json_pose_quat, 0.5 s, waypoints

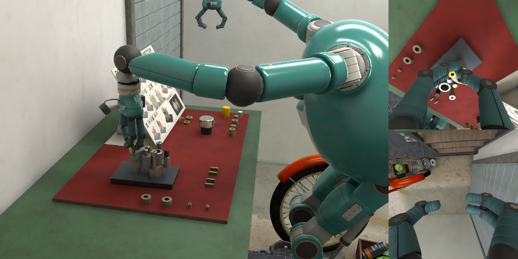R 541 -526 297, 1 0 -100, 100 1 1, 42, tips 0 -30 129, 12 29 130, -12 29 130. L 614 403 129, 1 -1 -100, 70 -72 1, 0, tips 0 11 144, 12 4 141, -12 -12 146. Base. Camera 261 1387 610, 17 -91 -39, -98 -19 2
{"right": {"position": [0.541, -0.526, 0.297], "rotation": [0.003, 0.704, 0.710, 0.002], "gripper": 0.042, "thumb": [0.000, -0.030, 0.129], "index": [0.012, 0.029, 0.130], "middle": [-0.012, 0.029, 0.130]}, "left": {"position": [0.614, 0.403, 0.129], "rotation": [0.005, 0.926, 0.377, 0.004], "gripper": 0.000, "thumb": [0.000, 0.011, 0.144], "index": [0.012, 0.004, 0.141], "middle": [-0.012, -0.012, 0.146]}, "base": [0.000, 0.000, 0.000]}

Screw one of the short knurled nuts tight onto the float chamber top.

{"right": {"position": [0.540, -0.526, 0.297]}, "left": {"position": [0.613, 0.403, 0.130], "rotation": [0.003, 0.985, 0.174, 0.002], "thumb": [0.000, -0.010, 0.133], "index": [0.012, 0.010, 0.137], "middle": [-0.012, 0.007, 0.137]}}
